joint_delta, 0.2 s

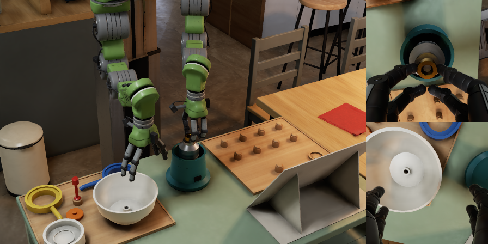R joints 23 -5 85 38 105 165 -16, 493 -369 183, 0 0 -100, -14 99 0, 126, tips 18 -74 147, 18 74 147, -18 74 147, -18 -74 147. L joints -41 17 63 37 110 160 129, 467 -138 184, 0 0 -100, -93 36 0, 25, tips 18 20 147, 18 -21 147, -18 -8 143, -18 10 143. Torso joints 658. Base. Camera 1540 -1131 1144, -64 56 -53, 65 76 2

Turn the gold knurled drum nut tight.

Rr500500500 L500501502495503497488485t500486495i500519493m500507497r500492497 B500500500
